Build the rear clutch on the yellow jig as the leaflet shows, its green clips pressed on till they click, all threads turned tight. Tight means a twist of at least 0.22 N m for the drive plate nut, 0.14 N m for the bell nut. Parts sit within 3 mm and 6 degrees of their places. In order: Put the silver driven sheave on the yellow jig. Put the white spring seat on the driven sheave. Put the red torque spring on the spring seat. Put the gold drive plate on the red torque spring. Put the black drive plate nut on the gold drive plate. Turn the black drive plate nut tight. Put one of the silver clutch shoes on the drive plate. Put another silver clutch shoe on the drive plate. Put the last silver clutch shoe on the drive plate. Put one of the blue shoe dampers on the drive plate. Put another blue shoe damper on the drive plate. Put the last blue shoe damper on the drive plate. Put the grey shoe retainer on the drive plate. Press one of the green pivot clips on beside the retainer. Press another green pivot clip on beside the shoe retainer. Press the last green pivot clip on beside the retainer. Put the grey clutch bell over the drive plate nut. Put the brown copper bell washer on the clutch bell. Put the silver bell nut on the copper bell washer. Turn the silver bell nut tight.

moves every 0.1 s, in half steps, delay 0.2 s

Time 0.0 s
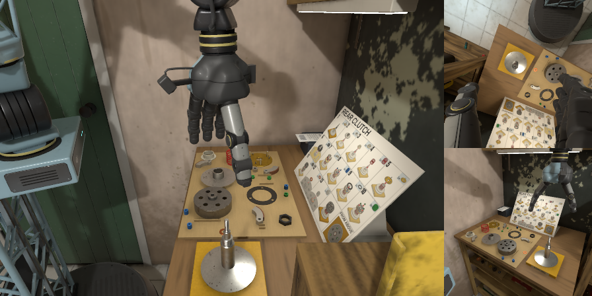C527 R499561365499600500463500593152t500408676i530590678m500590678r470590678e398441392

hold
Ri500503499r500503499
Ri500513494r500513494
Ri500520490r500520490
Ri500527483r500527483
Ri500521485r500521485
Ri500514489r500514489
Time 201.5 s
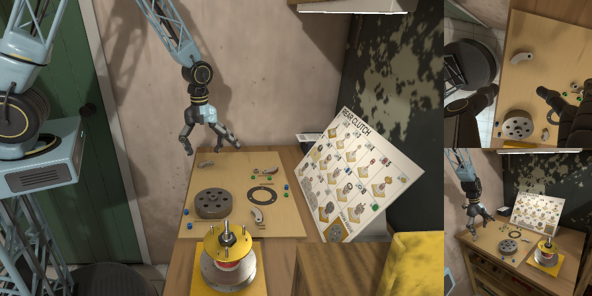C527 R479618479500600499597500524076t500449676i530624657m500548678r470625656e425451447

R493548541500474500500
R495542524502480500500
R498530509502488500500
R500518502
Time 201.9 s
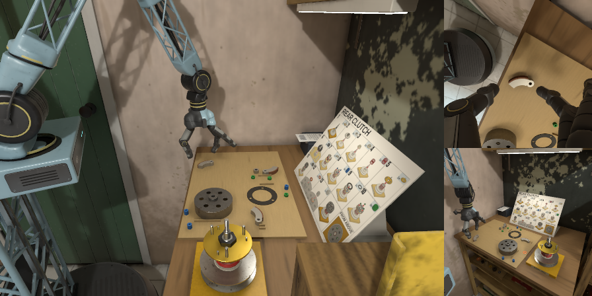C527 R477627488500600499591500541076t500449676i530624657m500548678r470625657e432457454

R500508500
hold
R500500498
hold
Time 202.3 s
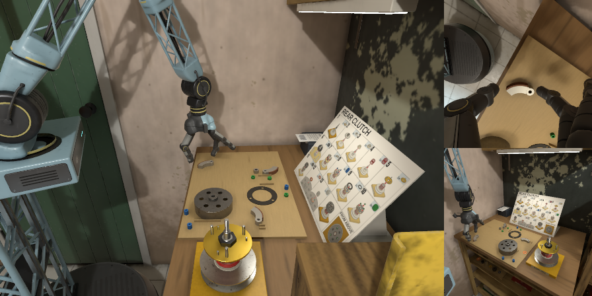C527 R477630489500600500589500545076t500449676i530624657m500548678r470625657e433459455

hold
hold
R508502492500502500500
R517508486500504500500
R519518485
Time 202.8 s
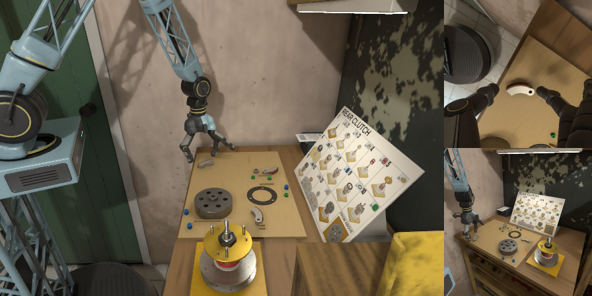C527 R477631489500600500590500544076t500449676i530624657m500548678r470625657e434459454

R512524491
R503526497
R500520498
R500510500
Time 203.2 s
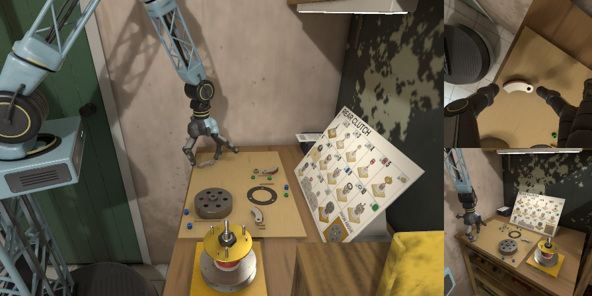C527 R480634486500600500590500543076t500449676i530624657m500548678r470625657e438462455

hold
hold
Rt500502500m500498500
Rt500505500m500495500
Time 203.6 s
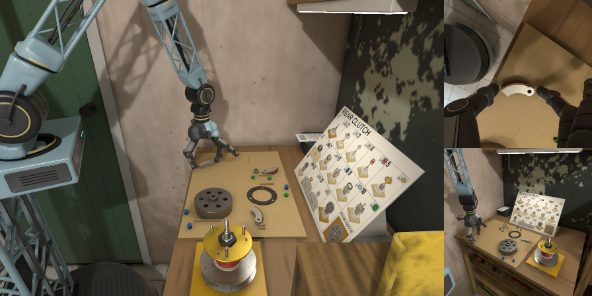C527 R480636486500600500590500543076t500449676i530624657m500548678r470625657e438463455

hold
Rt500505500m500495500
Rt500501500m500499500
Rt500504499i500499501m500494499r500498502
Rt500507499i500493506m500488498r500493506
Rt500510498m500484497r500493506
Ri500492506m500485498r500492506
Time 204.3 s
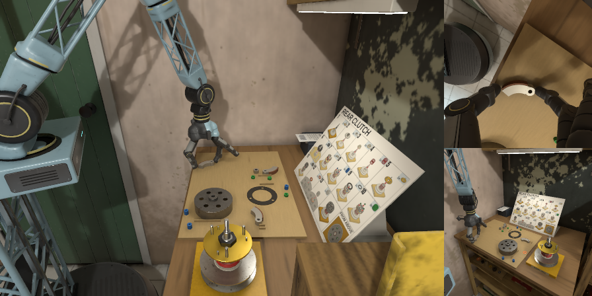C527 R480636486500600500590500543068t500453676i530624658m500544678r470624657e438463455

Rt500511499i500492506m500484498r500492506
Ri500492506r500492506
Ri500492505r500492505
Ri500492505r500492505
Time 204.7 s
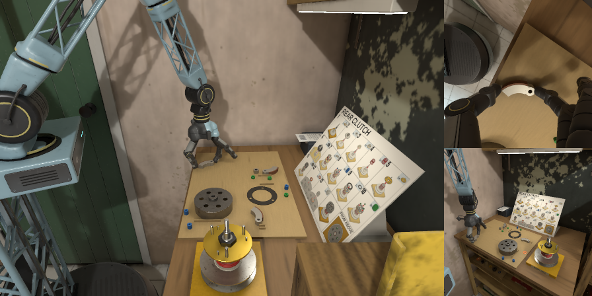C527 R480636486500600500590500543066t500454676i530614666m500543678r470614666e438463455

Ri500492505r500492505
R500494498t500514498i500492505m500479496r500492505
R500482498i500492504m500478496r500493504
R500464490500494500500i500495502
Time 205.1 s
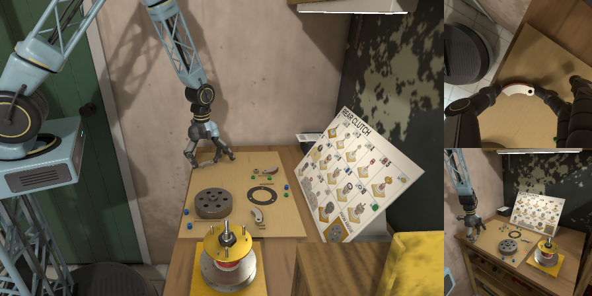C527 R480636486500600500590500543066t500454676i530603673m500543678r470603673e438463455

R501446475500488500500i500497501
R503436450500482500500i500497501r500498501
R507434423500478500500
R509440404500474500500
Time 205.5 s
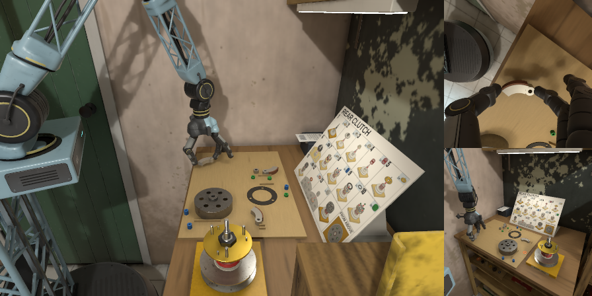C527 R480627481501600500587500549066t500454676i530597675m500543678r470599675e433456448

R509448393500472502500
R508454392498474502500
R508458390498474500500
R510458391498474500500
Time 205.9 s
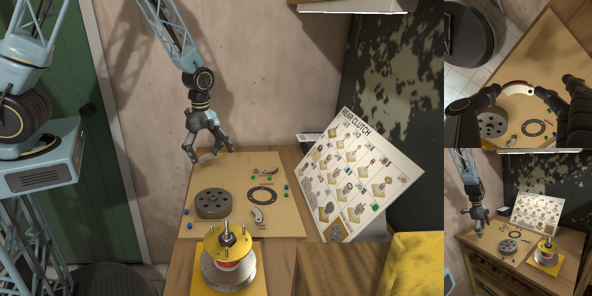C527 R482617464500600500577500563066t500454676i530595676m500543678r470598675e426449430

R510460389500474500500
R509462387498474500500
R507462388498474500500
R508462390498474500500
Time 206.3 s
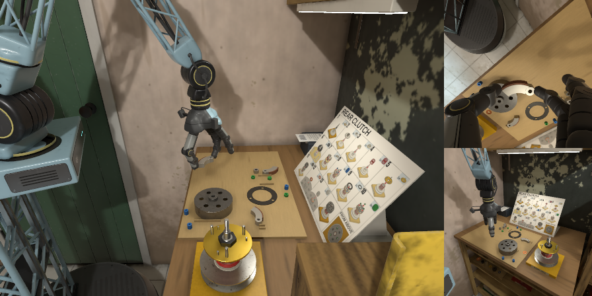C527 R484608441500600500565499576066t500454676i530595676m500543678r470598675e418445417

R510464389500474500500
R509466387498472500500e470494447
R509468387498472500500
R511470385498474500500
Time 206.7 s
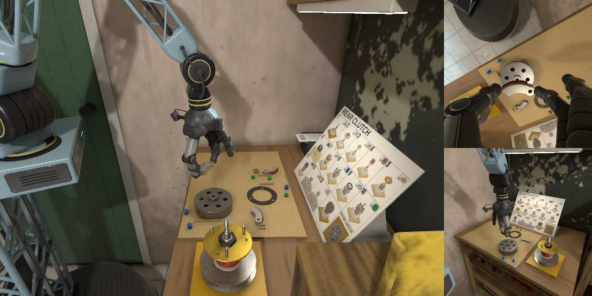C527 R486600416500600500547500588066t500454676i530595676m500543678r470598675e411443406

R509472385498474500500
R509478385498474500500
R509482385498474500500
R509490385500474500500
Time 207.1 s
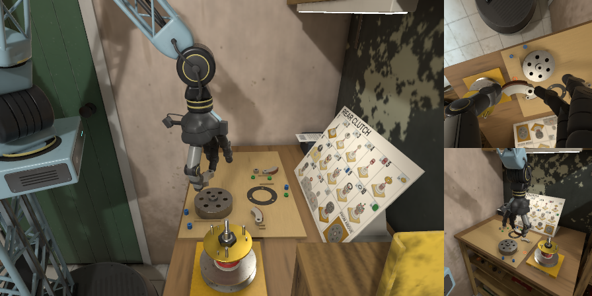C527 R487595395500600500531500595066t500454676i530595676m500543678r470598675e406442397

R509496387500474500500
R508508398498476498500
R507522414498480498500
R503536442498484500500
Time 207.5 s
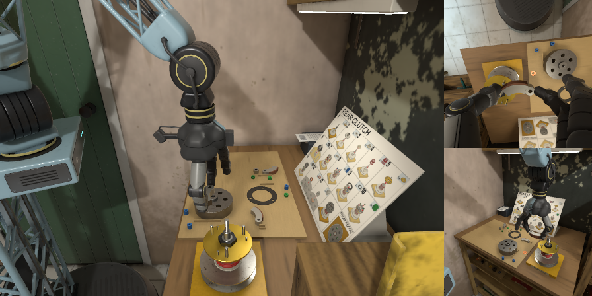C527 R489594372500600501513499599065t500454676i530595676m500543678r470598675e406445386

R503540469498488500500
R502534489
R500522500
R498510500
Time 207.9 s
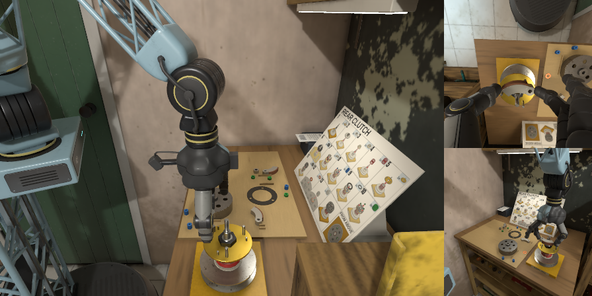C527 R490601362500600500502500600065t500454676i530595676m500543678r470598675e410450379

hold
hold
hold
hold
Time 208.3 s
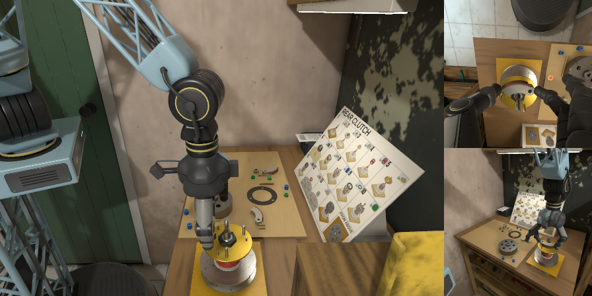C527 R490603362500600500502500600065t500454676i530595676m500543678r470598675e411450379

R500498500500498500500
hold
hold
hold
R502500500
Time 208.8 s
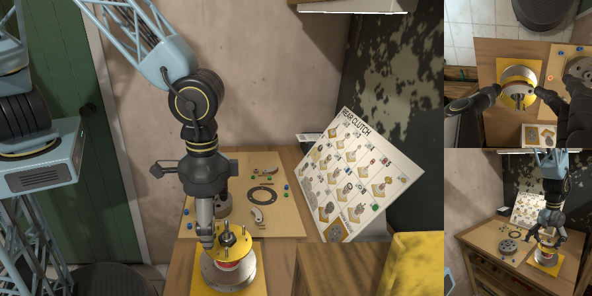C527 R490603362500600500502500600065t500454676i530595676m500543678r470598675e411450379

R504500499500502500500
R504504499
R502506500
R500510500
R500510500
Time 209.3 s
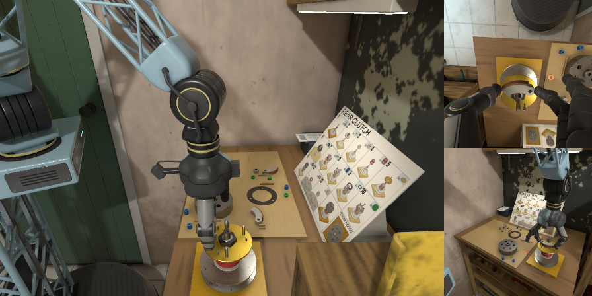C527 R491604361500600500503500600065t500454676i530595676m500543678r470598675e412451378

R500510500
R500510500
R500510500
R500510500
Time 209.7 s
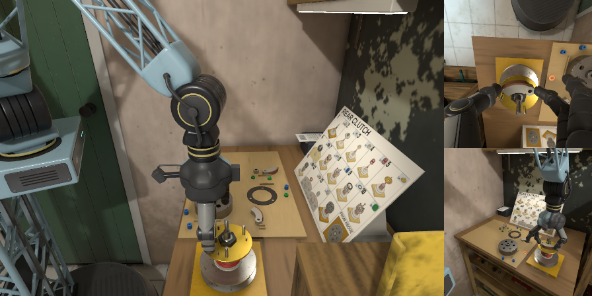C527 R491606361500600500503500600065t500454676i530595676m500543678r470598675e413452378

R500508500
R498508500
R498510500
R500510500
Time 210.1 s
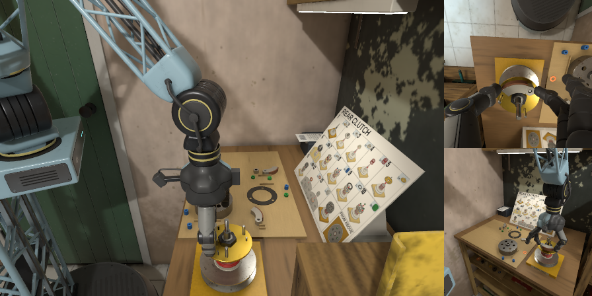C527 R491608361500600500502500600065t500454676i530595676m500543678r470598675e414452377

R500510500
R500510500
R498508500
hold
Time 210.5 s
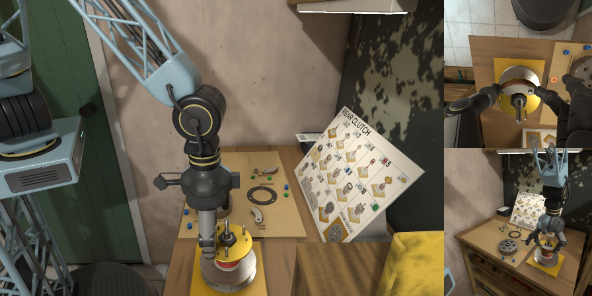C527 R491610361500600500502500600065t500454676i530595676m500543678r470598675e416453376

hold
hold
R500502500t500507499m500489498
R500502500500498500500t500501500m500499500
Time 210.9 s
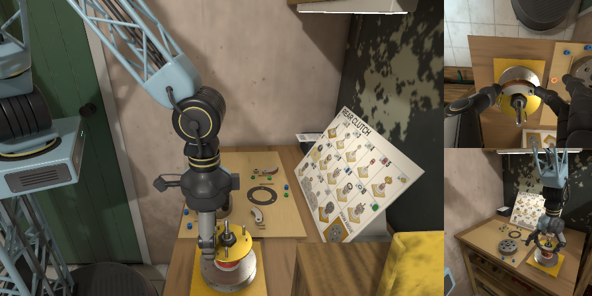C527 R491611361500600500502500600066t500454676i530595676m500543678r470598675e416454376

Rt500499500m500501500
hold
Rt500499500m500501500
Rt500499500
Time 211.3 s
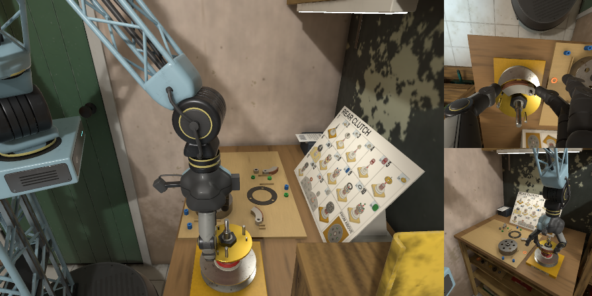C527 R491611361500600500502500600069t500453676i530595676m500545678r470598675e416454376

Rt500496500m500503500
Rt500495500m500503500
R500492500t500497500i500504498r500503498
R500478500t500499500i500515492r500515491
R501458504i500520488r500516490
R504436509500498500500i500519488r500516489
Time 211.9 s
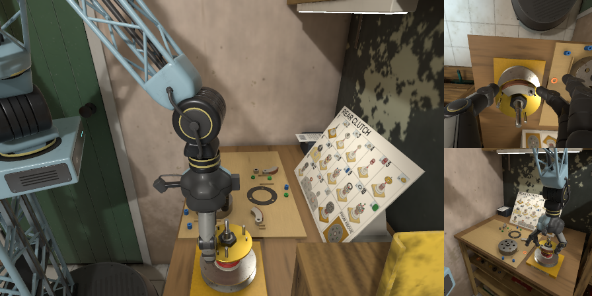C527 R491610361500600500502500600076t500449676i530597675m500548678r470599674e415453377

R515428529500494500500t500503500i500517488m500496500r500515488
R527432557500490500500t500507500m500493500
R541450583500486500500t500510500m500490500e497488531
R548468596500486500500t500512500m500489500r500503498
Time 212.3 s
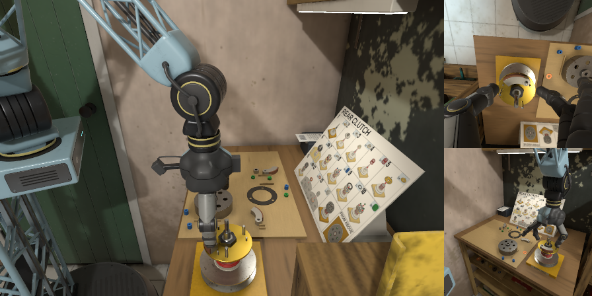C527 R492598365500600500499500600073t500450676i530622660m500546678r470620661e409448383

R549486600500486500500t500512500m500489500
R552500603500486500500t500512500m500489500
R552510603502486500500t500505499i500499500m500494499r500499501
R552518601502486500500t500516496i500497503m500477493r500496503
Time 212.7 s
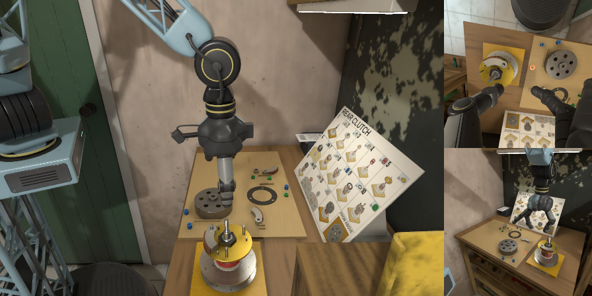C527 R502592384500600499489501599048t500463676i530624657m500534678r470625657e414448388

R549526600502486500500t500502500i500501499m500499500r500499500
R551528599500486500500t500506499i500501500m500494499r500500499
R549532600500486500500t500497501i500501499m500509503r500503498
R551532599502486500500t500498501m500505502r500502499
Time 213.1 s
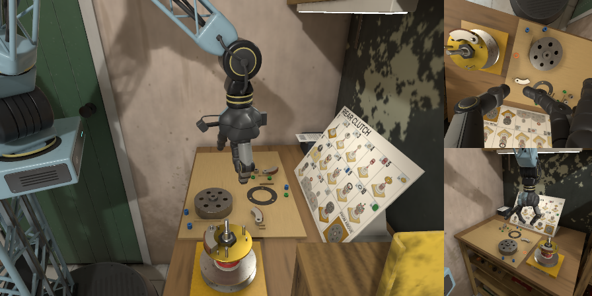C527 R512596405500600500480500598026t500472675i530624658m500521676r470622659e425453393

R549534600502486498500
R549534598502486498500
R549536598500486498500
R548538596500486500500
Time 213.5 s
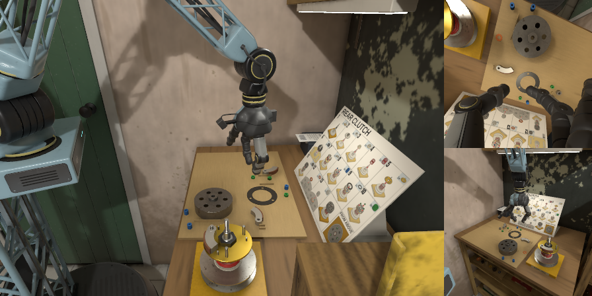C527 R522603425500600500470500595033t500471676i530625657m500527678r470624658e438460399

R548540596500486500500r500502498
R548538596502486498500
R548540594502486498500
R547542592502486498500
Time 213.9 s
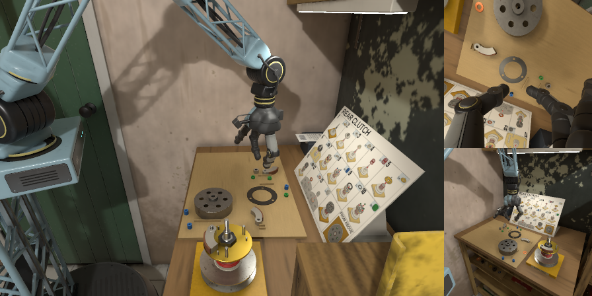C527 R532610444499600499461500592034t500470676i530625657m500527678r470623658e451470408

R544548584502488498500
R537552574500488498500
R527552555500490500500
R519550537502492500500
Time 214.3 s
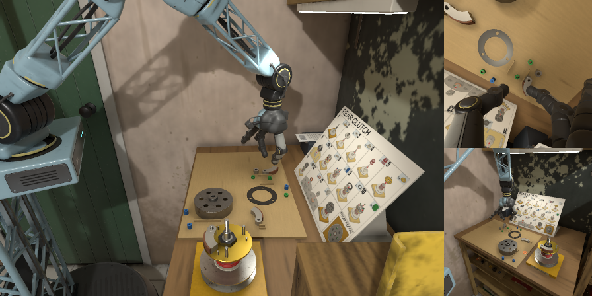C527 R541620462500600500453500588034t500470676i530625657m500527678r470623659e462482417

R510540518502494498500
R503528505
R500516502
hold
